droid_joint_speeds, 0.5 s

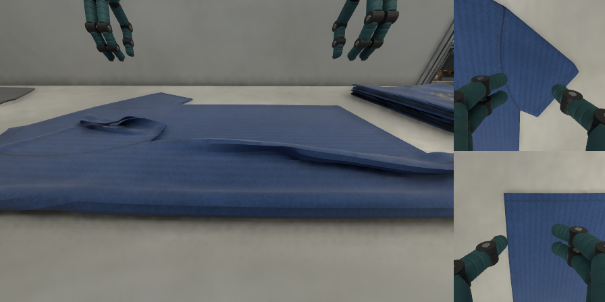R joints 100 64 -53 87 89 -105 -135, 571 -244 929, -1 -1 -100, -100 -1 1, 50, tips 0 -34 145, 12 33 147, -12 33 146. L joints 110 61 -68 73 -90 93 37, 637 247 927, 9 0 -100, 100 -1 9, 50, tips 0 34 146, 12 -33 147, -12 -33 147. Torso joints 386. Base. Head 0 32. Camera 187 0 930, 85 0 -53, 0 -100 0

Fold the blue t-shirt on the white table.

[0.00, -0.02, -0.01, -0.03, -0.01, 0.00, -0.02, 0.60, 0.000, 0.000, 0.000, 0.000, 0.000, 0.000, 0.000, 0.000, 0.000, 0.00, -0.02, -0.01, -0.04, 0.00, 0.00, -0.02, 0.60, 0.000, 0.000, 0.000, 0.000, 0.000, 0.000, 0.000, 0.000, 0.000, 0.000, 0.050, 0.002, 0.006, 0.00, 0.00]
